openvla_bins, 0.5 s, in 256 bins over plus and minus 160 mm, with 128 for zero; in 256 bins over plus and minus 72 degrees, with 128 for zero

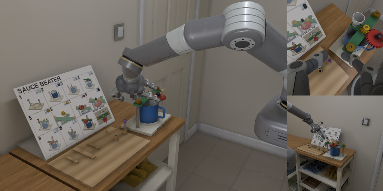R -65 7 1240, -10 46 88, 99 -8 15, 32, tips 0 -30 175, 30 122 160, 0 26 177, -30 124 158. Camera 669, 3 -93 -38

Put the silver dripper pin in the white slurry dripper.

118 183 130 134 140 134 45 128 127 129 128 130 127 128 130 129 128 131 126
